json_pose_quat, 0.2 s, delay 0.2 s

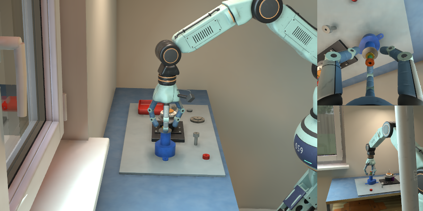R 574 -63 115, 0 0 -100, 99 17 0, 55, tips 0 -36 147, 31 18 147, -31 18 147. Base. Camera 1174 1484 781, -33 -88 -34, -94 34 3
{"arm": {"position": [0.574, -0.063, 0.115], "rotation": [0.000, -0.645, -0.764, 0.002], "gripper": 0.055, "thumb": [0.000, -0.036, 0.147], "index": [0.031, 0.018, 0.147], "middle": [-0.031, 0.018, 0.147]}, "base": [0.000, 0.000, 0.000]}

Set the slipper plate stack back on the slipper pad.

{"arm": {"position": [0.574, -0.062, 0.101], "rotation": [0.000, -0.642, -0.767, 0.002], "gripper": 0.025, "thumb": [0.000, -0.025, 0.146], "index": [0.020, 0.012, 0.146], "middle": [-0.021, 0.012, 0.147]}}
